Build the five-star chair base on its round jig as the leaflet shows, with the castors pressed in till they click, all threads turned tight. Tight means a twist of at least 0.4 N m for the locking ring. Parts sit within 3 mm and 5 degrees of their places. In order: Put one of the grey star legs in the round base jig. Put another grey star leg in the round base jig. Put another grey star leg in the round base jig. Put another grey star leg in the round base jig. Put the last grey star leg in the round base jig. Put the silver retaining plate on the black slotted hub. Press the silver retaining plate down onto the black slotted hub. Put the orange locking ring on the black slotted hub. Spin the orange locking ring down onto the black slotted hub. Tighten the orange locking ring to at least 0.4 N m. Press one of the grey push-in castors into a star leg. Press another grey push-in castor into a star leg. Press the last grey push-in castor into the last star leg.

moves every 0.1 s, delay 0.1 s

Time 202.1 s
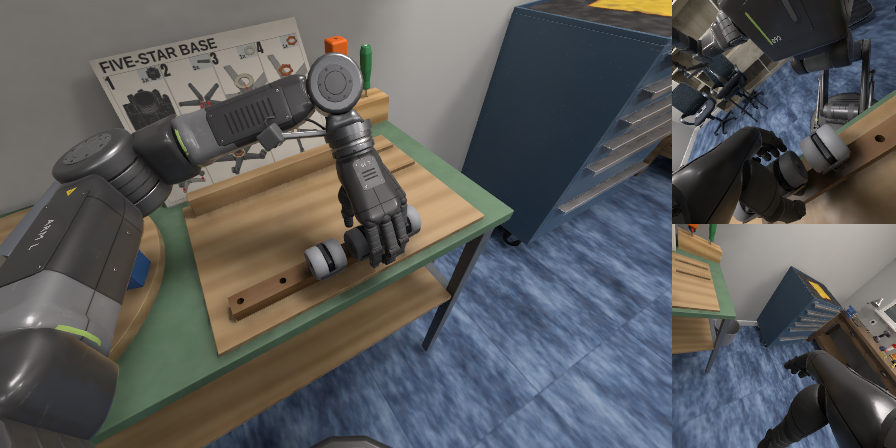C548 R609544256500600500537500593096t515488623i521606624m504606625r487607622l472604602e630546182 L508589326498600504453495588068t516495625i521412626m504412626r487411622l473414610e429554328 E522539

Lt499496500i500504500m500505500r500504500l500498499
Lt499496500i500504500m500505500r500504500
Lt500496500i500505500m500506500r500505500l499495498
Lt500496500i500505500m500506500r500505500l499492498
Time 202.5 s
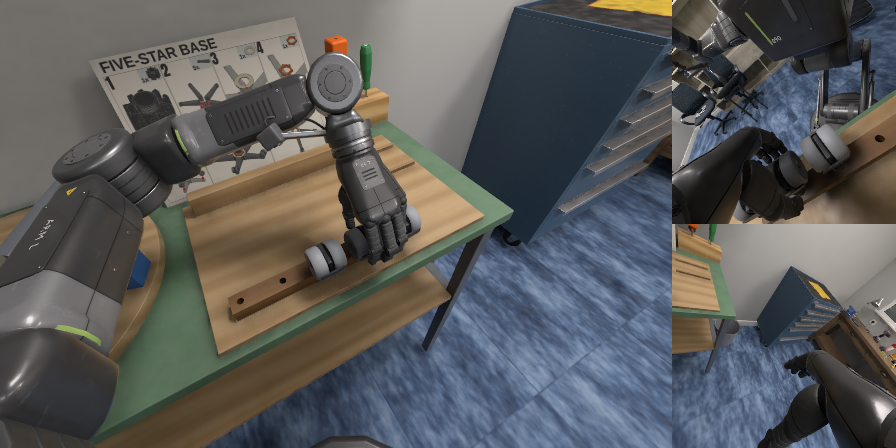C548 R609544256500600500537500593096t515488623i521606624m504606625r487607622l472604602e630546182 L508589326498600504453495588059t515491625i521416626m504418626r487415622l474418611e429554328 E522539

Lt500496500i500505500m500501500r500505500
Lt500496500i500505500r500505500
Lt500500499i500501500m500502499r500506500
Lt501486498i499508499m500506498r500506500
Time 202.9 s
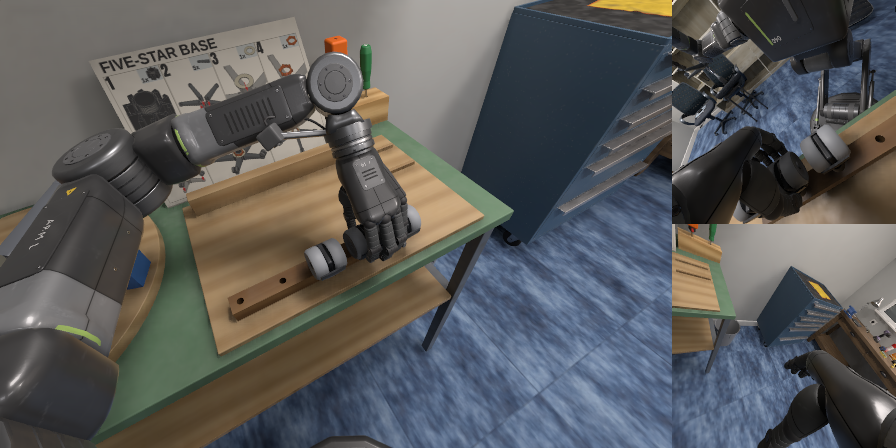C548 R609544256500600500537500593096t515488623i521606624m504606625r487607622l472604602e630546182 L508589326498600504453495588052t515488625i521421626m504420626r488422622l473410609e429554328 E522539

Lt502470494i499515497m500510498l500501500
Lt503460489i499521495m500512497r500506499
Lr500507498l500502501
Lt503460488i500523495m500514497l500503501
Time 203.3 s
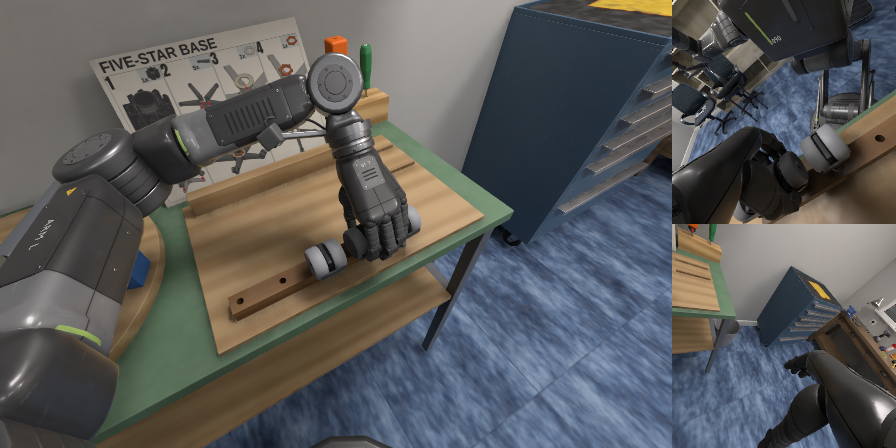C548 R609544256500600500537500593096t515488623i521606624m504606625r487607622l472604602e630546182 L508589326498600504453495588048t515485624i521422625m504422625r487425622l472411609e429554328 E522539

hold
Lr501505499l500501500
Lm501513497
hold
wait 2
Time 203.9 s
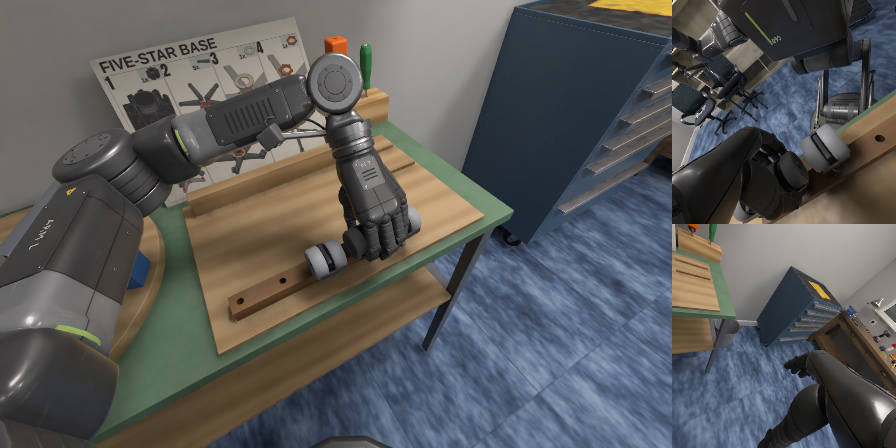C548 R609544256500600500537500593096t515488623i521606624m504606625r487607622l472604602e630546182 L508589326498600504453495588047t516485624i521423625m504423625r487425622l472413610e428554328 E522539

hold
L498491500
L498477500e502487501
L496461499500499500500e500479500
L490450499500497500500t501461488l500501500e496475498
L477451498500492500500
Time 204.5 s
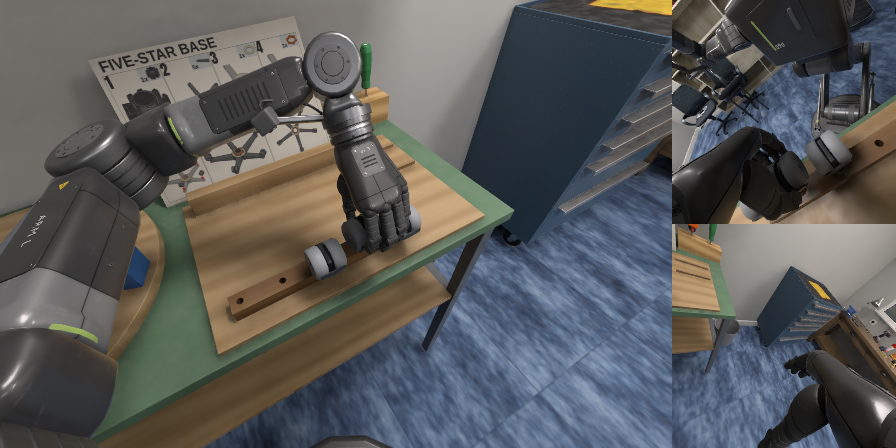C548 R609544256500600500537500593096t515488623i521606624m504606625r487607622l472604602e630546182 L507580326498600504453495588047t516485624i521423625m504423625r487425622l472413610e428548328 E522539

L461465497500485500500
L448483497499480499500
L443492497499479499500
L443495497499479499500e440502465
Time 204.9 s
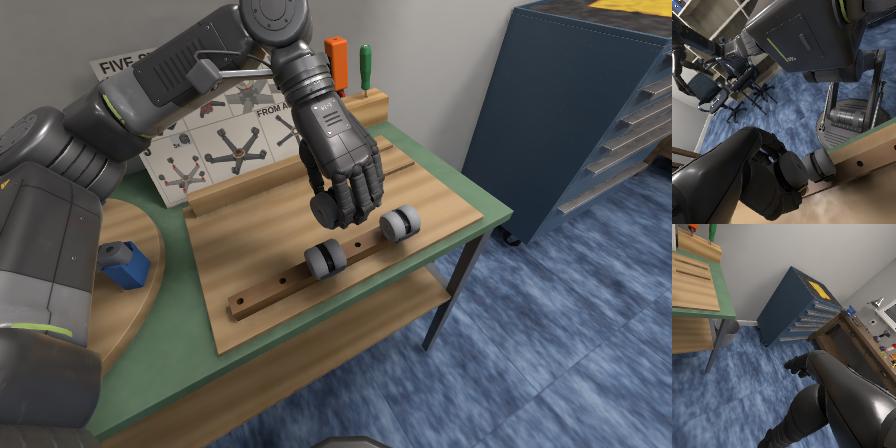C548 R609544256500600500537500593096t515488623i521606624m504606625r487607622l472604602e630546182 L493568325498600503436496577048t516485624i521423625m504423625r487425622l472414610e410546321 E522539

L444496496500479500500
L445495496500478499500
L444495496500478499500
L444496496499479499500
